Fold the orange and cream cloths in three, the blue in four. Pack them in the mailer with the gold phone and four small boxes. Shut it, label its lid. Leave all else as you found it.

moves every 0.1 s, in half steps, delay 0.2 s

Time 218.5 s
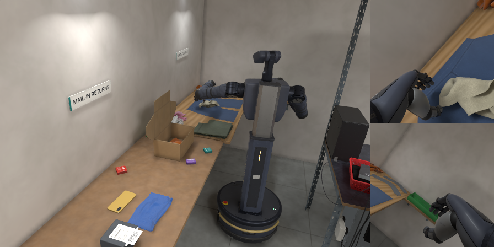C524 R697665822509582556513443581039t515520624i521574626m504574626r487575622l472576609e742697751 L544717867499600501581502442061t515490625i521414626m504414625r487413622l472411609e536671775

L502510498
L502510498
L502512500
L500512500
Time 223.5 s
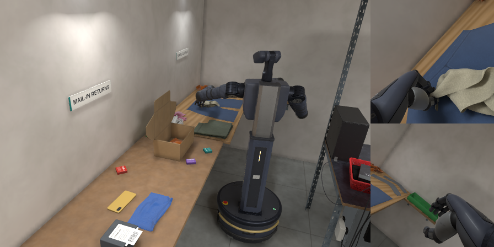C524 R697665822509582556513443581039t515520624i521574626m504574626r487575622l472576609e741697752 L545729867499600501581502441000t516464626i522451625m504450626r488453622l472410609e538675775

Li496519491
hold
Li497519491l500499500
hold
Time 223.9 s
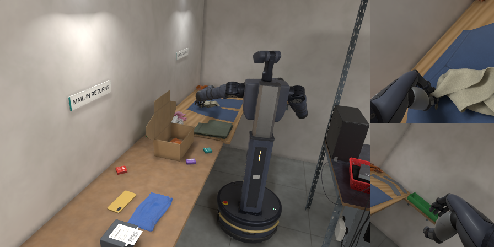C524 R697665822509582556513443581039t515520624i521574626m504574626r487575622l472576609e741697752 L545729867499600501581502441000t516464626i522451625m505451626r488453622l472412610e538675775

hold
L504488502
L506474504
L506468504
L506468504
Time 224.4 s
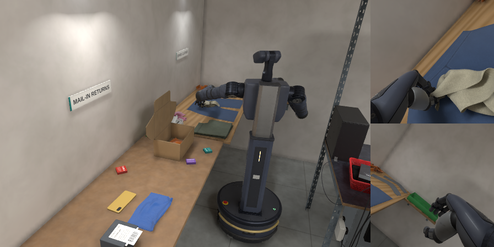C524 R697665822509582556513443581039t515520624i521574626m504574626r487575622l472576609e741697752 L546727867499600501581502442000t516464626i522451625m505451626r488453622l472412610e538674775

L506470504
L506470506
L506470506
L508468504
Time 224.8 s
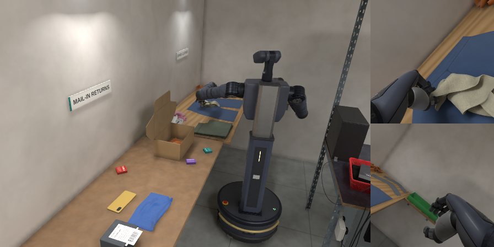C524 R697665822509582556513443581039t515520624i521574626m504574626r487575622l472576609e741697752 L547720868499600501581502441000t516464626i522451625m505451626r488453622l472412610e538672777

L510462504500504500500
L514456506500510500500
L516454508500512500500
L516454508498512500500
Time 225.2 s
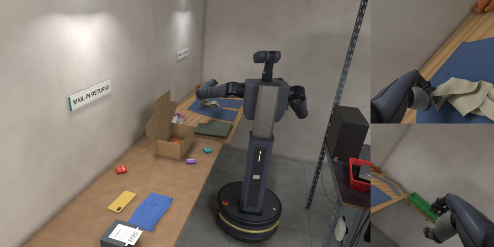C524 R697665822509582556513443581039t515520624i521574626m504574626r487575622l472576609e741697752 L550712869499600501579502439000t516464626i522451625m505451626r488453622l472412610e539669778

L516454508500512500500
L516454506500512500500
L514454506500512500500e498476508
L516454506500512500500
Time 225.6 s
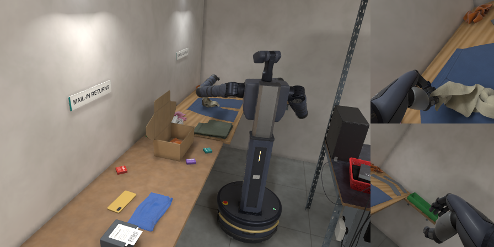C524 R697665822509582556513443581039t515520624i521574626m504574626r487575622l472576609e741697752 L553702871499600501573502432000t516464626i522451625m505451626r488453622l472412610e539666780

L516454508500510500500
L516454508500510500500
L516452508500512500500
L514456506500512500500
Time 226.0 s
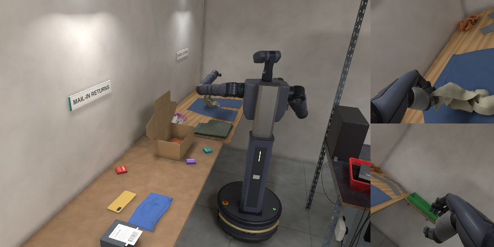C524 R697665822509582556513443581039t515520624i521574626m504574626r487575622l472576609e741697752 L556693872499600501568501427000t516464626i522451625m505451626r488453622l472412610e539663781

L508472504
L502492500500502500500
L500500500
hold
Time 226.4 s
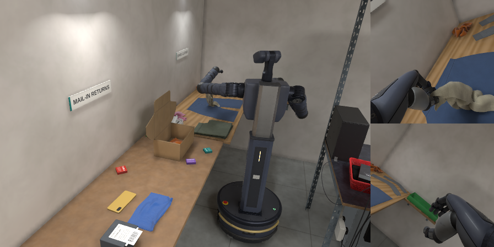C524 R697665822509582556513443581039t515520624i521574626m504574626r487575622l472576609e741697752 L558686873499600501563502422000t516464626i522451625m505451626r488453622l472412610e540660783

hold
hold
hold
hold
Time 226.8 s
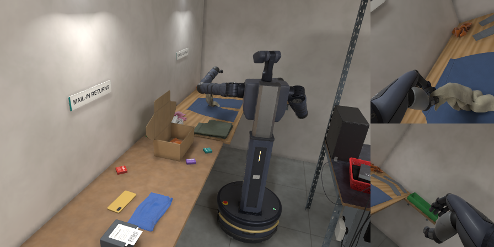C524 R697665822509582556513443581039t515520624i521574626m504574626r487575622l472576609e741697752 L558686873499600501563502422000t516464626i522451625m505451626r488453622l472412610e540660783

hold
L510476500502504502500
L518452500506508504500
L522442500508510504500
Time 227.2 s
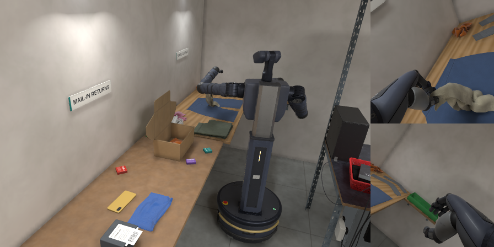C524 R697665822509582556513443581039t515520624i521574626m504574626r487575622l472576609e741697752 L559684873498600502562502422000t516464626i522451625m505451626r488453622l472412610e540659783

L522444500506510504500
L522444502506510506500
L522446502506508506500
L522446502508508504500
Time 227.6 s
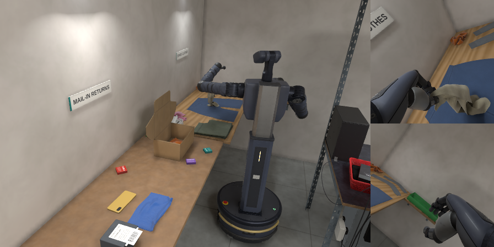C524 R697665822509582556513443581039t515520624i521574626m504574626r487575622l472576609e741697752 L564672874495600507556509418000t516464626i522451625m505451626r488453622l472412610e541656785

L522444502508510504500e504474508
L520444500506510504500
L518444500508510504500
L518442494510510504500
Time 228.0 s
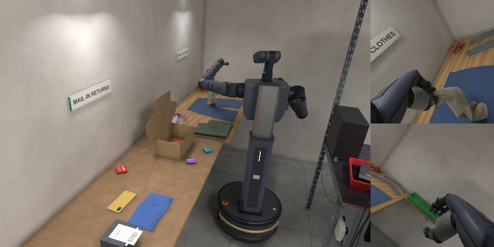C524 R697666822509582556513443581039t515520624i521574626m504574626r487575622l472576609e741697752 L568662874493599512551514415000t516464626i522451625m505451626r488453622l472412610e542652786

L514440488510510504500
L512438486510512506500
L512438486510512506500
L512438484510512504500
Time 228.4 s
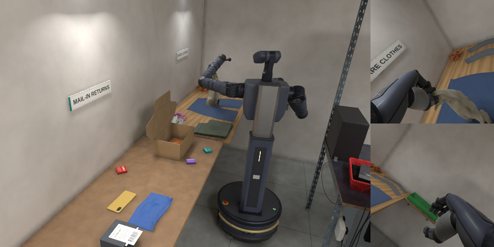C524 R697665822509582556513443581039t515520624i521574626m504574626r487575622l472576609e741697752 L571647872490597521542523412000t516464626i522451625m505451626r488453622l472412610e542647787

L512440484510512504500
L512440486510512504500
L512438486510512504500
L512438486512510504500e496476496
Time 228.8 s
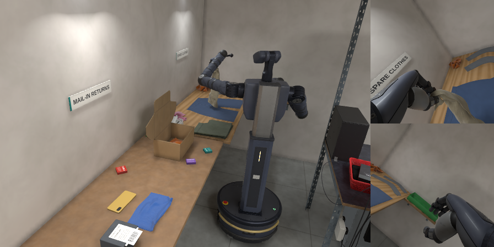C524 R697665822509582556513443581039t515520624i521574626m504574626r487575622l472576609e741697752 L574634870489595529534531411000t516464626i522451625m505451626r488453622l472412610e542643786

L512440486512510504500
L512440484510512504500
L512444486510512504500
L508464492
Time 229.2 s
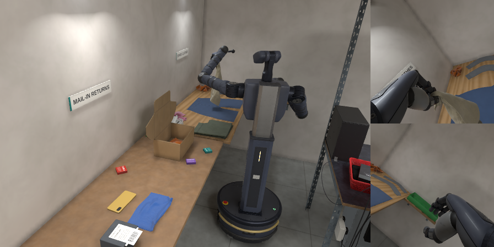C524 R697665822509582556513443581039t515520624i521574626m504574626r487575622l472576609e741697752 L576621867489592538525539412000t516464626i522451625m505451626r488453622l472412610e541639786

hold
hold
hold
hold
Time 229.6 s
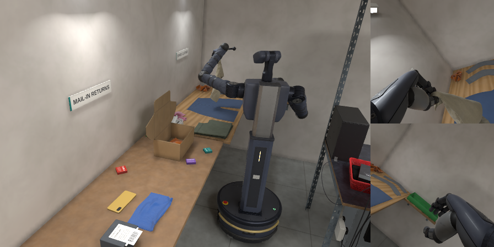C524 R697665822509582556513443581039t515520624i521574626m504574626r487575622l472576609e741697752 L577616866490591541522542412000t516464626i522451625m505451626r488453622l472412610e542637786

hold
hold
hold
hold
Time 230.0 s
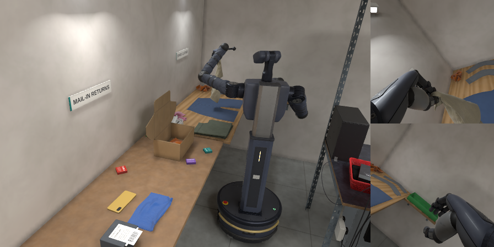C524 R697665822509582556513443581039t515520624i521574626m504574626r487575622l472576609e741697752 L577616866490591541522542412000t516464626i522451625m505451626r488453622l472412610e542637786

hold
hold
hold
hold
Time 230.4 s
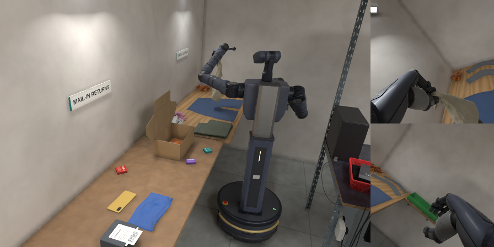C524 R697665822509582556513443581039t515520624i521574626m504574626r487575622l472576609e741697752 L577616866490591541522542412000t516464626i522451625m505451626r488453622l472412610e542637786

hold
hold
hold
hold
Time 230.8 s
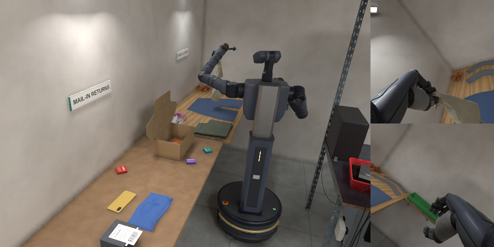C524 R697665822509582556513443581039t515520624i521574626m504574626r487575622l472576609e741697752 L577616866490591541522542412000t516464626i522451625m505451626r488453622l472412610e542637786

hold
hold
hold
hold
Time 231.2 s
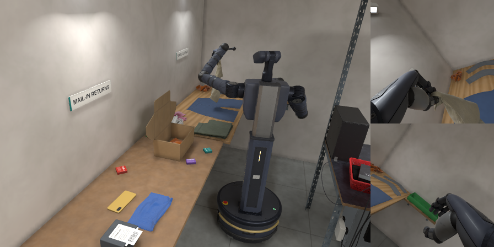C524 R697665822509582556513443581039t515520624i521574626m504574626r487575622l472576609e741697752 L577616866490591541522542412000t516464626i522451625m505451626r488453622l472412610e542637786

hold
hold
hold
hold
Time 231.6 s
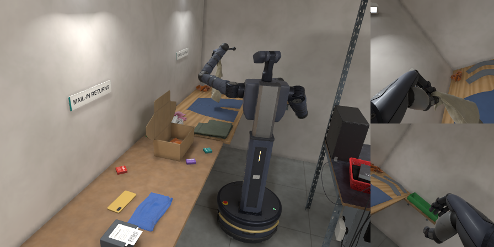C524 R697665822509582556513443581039t515520624i521574626m504574626r487575622l472576609e741697752 L577616866490591541522542412000t516464626i522451625m505451626r488453622l472412610e542637786

hold
hold
hold
hold
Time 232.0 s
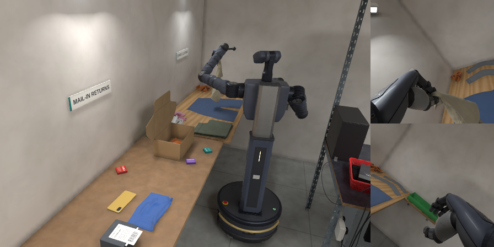C524 R697665822509582556513443581039t515520624i521574626m504574626r487575622l472576609e741697752 L577616866490591541522542412000t516464626i522451625m505451626r488453622l472412610e542637786

hold
hold
hold
hold
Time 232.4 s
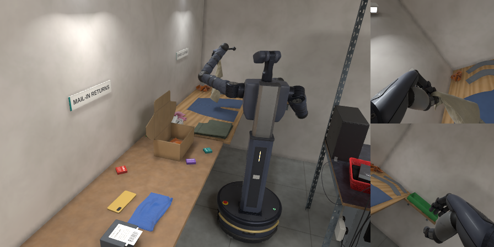C524 R697665822509582556513443581039t515520624i521574626m504574626r487575622l472576609e741697752 L577616866490591541522542412000t516464626i522451625m505451626r488453622l472412610e542637786

hold
hold
hold
hold
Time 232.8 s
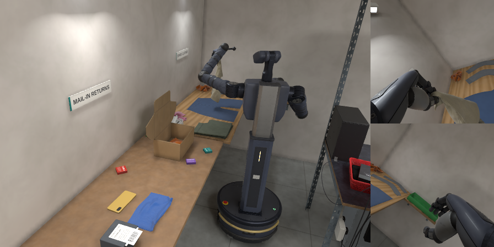C524 R697665822509582556513443581039t515520624i521574626m504574626r487575622l472576609e741697752 L577616866490591541522542412000t516464626i522451625m505451626r488453622l472412610e542637786

hold
hold
hold
hold
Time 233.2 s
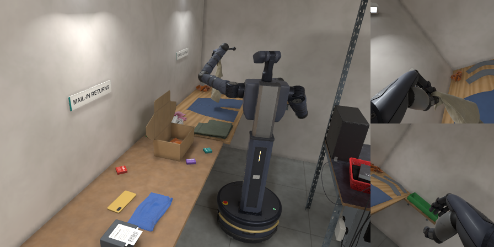C524 R697665822509582556513443581039t515520624i521574626m504574626r487575622l472576609e741697752 L577616866490591541522542412000t516464626i522451625m505451626r488453622l472412610e542637786

hold
hold
hold
hold
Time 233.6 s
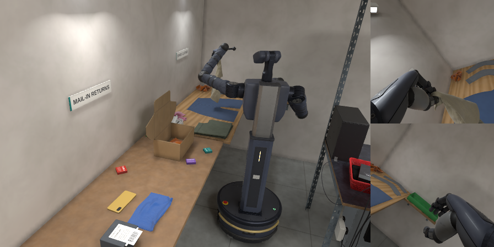C524 R697665822509582556513443581039t515520624i521574626m504574626r487575622l472576609e741697752 L577616866490591541522542412000t516464626i522451625m505451626r488453622l472412610e542637786

hold
hold
hold
hold
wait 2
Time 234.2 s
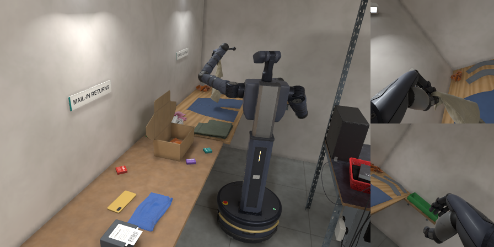C524 R697665822509582556513443581039t515520624i521574626m504574626r487575622l472576609e741697752 L577616866490591541522542412000t516464626i522451625m505451626r488453622l472412610e542637786

hold
hold
hold
hold
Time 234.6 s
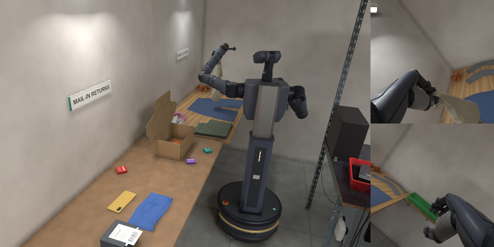C524 R697665822509582556513443581039t515520624i521574626m504574626r487575622l472576609e741697752 L577616866490591541522542412000t516464626i522451625m505451626r488453622l472412610e542637786

hold
L520492484502508500500
L539486467504516500500
L549482459506518500500
L549484459506516500500
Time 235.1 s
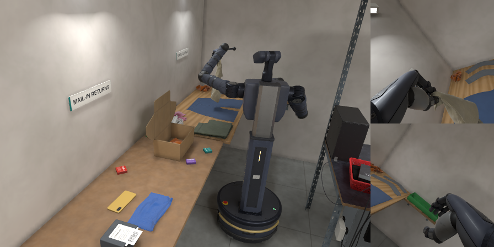C524 R697665822509582556513443581039t515520624i521574626m504574626r487575622l472576609e741697752 L579616865491591541520542412000t516464626i522451625m505451626r488453622l472412610e542637786

L549484459506516500500
L547484461504518500500e498492498
L547484461504518500500
L547484461504518500500
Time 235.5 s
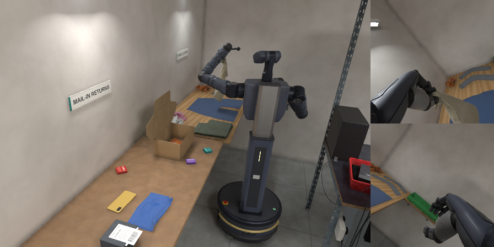C524 R697665822509582556513443581039t515520624i521574626m504574626r487575622l472576609e741697752 L589612856496588547509547412000t516464626i522451625m505451626r488453622l472412610e542637786

L549484461504518500500
L547484463506516498500
L547484461506516498500
L547484461504518500500
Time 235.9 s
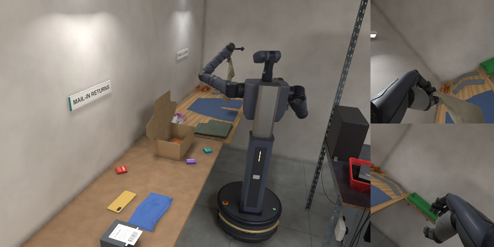C524 R697665822509582556513443581039t515520624i521574626m504574626r487575622l472576609e741697752 L600608848502587550497550413000t516464626i522451625m505451626r488453622l472412610e543635787

L547484461504518500500
L547484461504518500500
L547484461504516500500
L547484461506516500500
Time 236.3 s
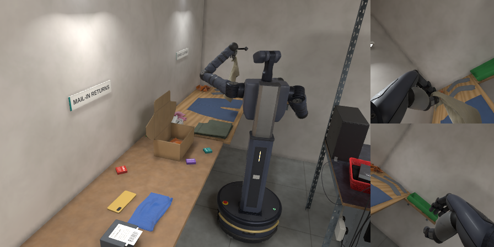C524 R697665822509582556513443581039t515520624i521574626m504574626r487575622l472576609e742697752 L612605838510584553486554417000t516464626i522451625m505451626r488453622l472412610e547634789

L547484461506518500500
L543484465504516500500
L528490477502510498500
hold
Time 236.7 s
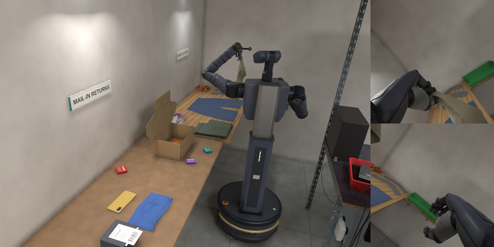C524 R697665822509582556513443581039t515520624i521574626m504574626r487575622l472576609e742697752 L622601830517582554475557422000t516464626i522451625m505451626r488453622l472412610e551631791

L500500500500502500500
hold
hold
hold
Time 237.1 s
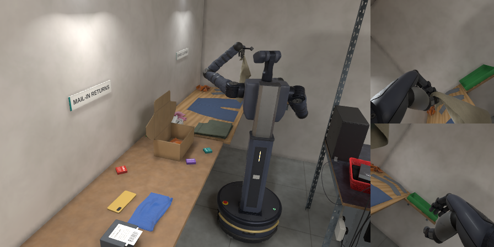C524 R697665822509582556513443581039t515520624i521574626m504574626r487575622l472576609e742697752 L625600828519582554473557423000t516464626i522451625m505451626r488453622l472412610e552631792

hold
L500500500
hold
hold
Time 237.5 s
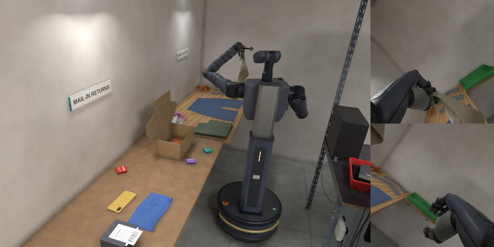C524 R697665822509582556513443581039t515520624i521574626m504574626r487575622l472576609e742697752 L625600828519582554473557423000t516464626i522451625m505451626r488453622l472412610e552631792

B499500500
B494500500
B486500500
B476500500
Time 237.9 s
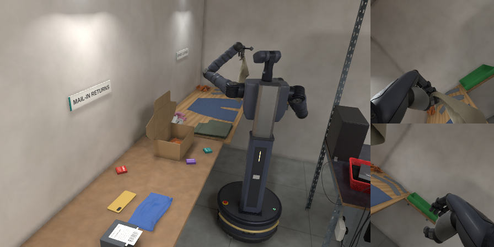C524 R697665822509582556513443581039t515520624i521574626m504574626r487575622l472576609e741697751 L625600828519582554473557423000t516464626i522451625m505451626r488453622l472412610e552631792

B468500500
B460500500
B453500500
B446500500
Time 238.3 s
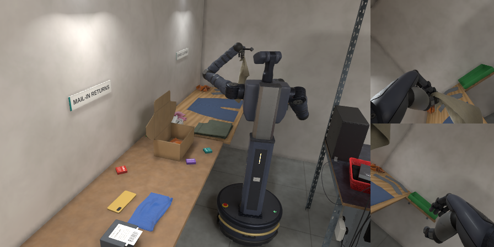C524 R696666811509582556513443581039t515520624i521574626m504574626r487575622l472576609e739697738 L623600817519582554473557423000t516464626i522451625m505451626r488453622l472412610e550631778

B441500500
B437500500
B434500500
B431500500
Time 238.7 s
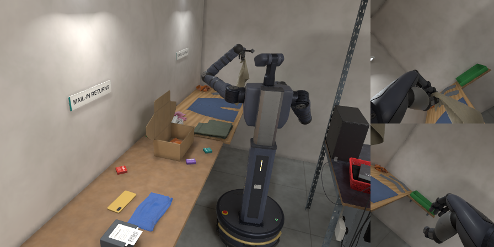C524 R692666787509582556513443581039t515520624i521574626m504574626r487575622l472576609e735697713 L619600794519582554473557423000t516464626i522451625m505451626r488453622l472412610e546631753

B430500500
B430500500
B431500500
B433500500
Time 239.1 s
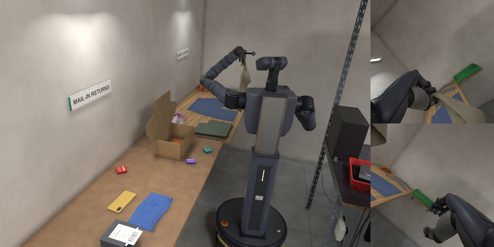C524 R687665758509582556513443581039t515520624i521574626m504574626r487575622l472576609e731697683 L615600764519582554473557423000t516464626i522451625m505451626r488453622l472412610e541631723

B437500500
B442500500
B447500500
B454500500
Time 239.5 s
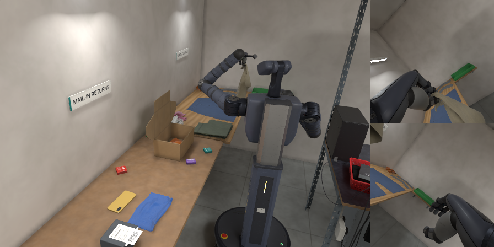C524 R683665729509582557513443581039t515520624i521574626m504574626r487575622l472576609e727697656 L610600735519582554473558423000t516464626i522451625m505451626r488453622l472412610e537631696

B461500500
B469500500
B478500500
B487500500
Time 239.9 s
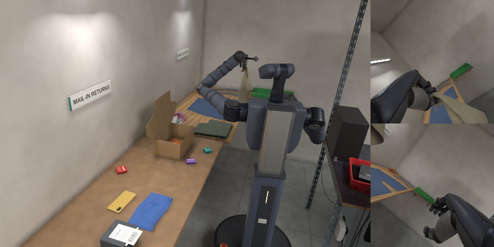C524 R680665712509582557513443581039t515520624i521574626m504574626r487575622l472576609e724697642 L607600718519582554473558423000t516464626i522451625m505451626r488453622l472412610e535631682

hold
B499500503
B500500510
B500500517
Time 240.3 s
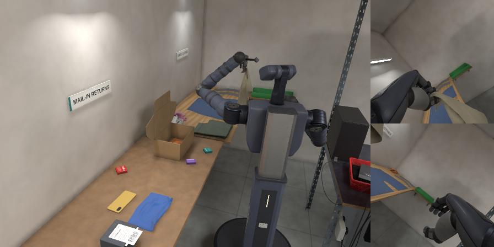C524 R679665705509582557513443581039t515520624i521574626m504574626r487575622l472576609e723697635 L606600712519582554473558423000t516464626i522451625m505451626r488453622l472412610e533631675

B500500524
B500500531
R498500500 L498500500 B500500537
R498500502 B500500542
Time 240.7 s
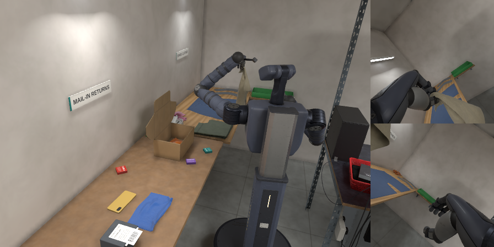C524 R673665708506582557509443582039t515520624i521574626m504574626r487575622l472576609e721697639 L601600711516582555476557422000t516464626i522451625m505451626r488453622l472412610e529631671

B500500548
B500500554
R498500498 L498500498500498500500 B500500559
L498500498 B500500563
